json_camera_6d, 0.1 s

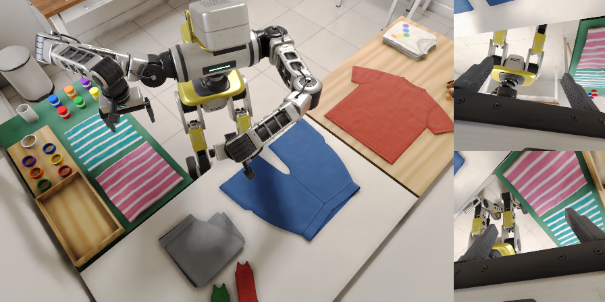R -288 -87 920, 3 51 86, -96 27 -12, 110. L 8 -11 973, -13 -2 99, -96 27 -12, 110. Base. Camera 1061, -3 -51 -86
{"right": {"position": [-0.288, -0.087, 0.920], "rotation": [0.290, 0.817, -0.498, -0.957, 0.265, -0.121], "gripper": 0.110}, "left": {"position": [0.008, -0.011, 0.973], "rotation": [0.262, 0.964, 0.051, -0.956, 0.266, -0.120], "gripper": 0.110}, "base": [0.000, 0.000, 0.000]}

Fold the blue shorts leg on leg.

{"right": {"position": [-0.289, -0.087, 0.920], "rotation": [0.290, 0.817, -0.498, -0.957, 0.265, -0.121], "gripper": 0.110}, "left": {"position": [0.008, -0.011, 0.973], "rotation": [0.262, 0.964, 0.051, -0.956, 0.266, -0.121], "gripper": 0.110}, "base": [0.003, 0.000, 0.008]}
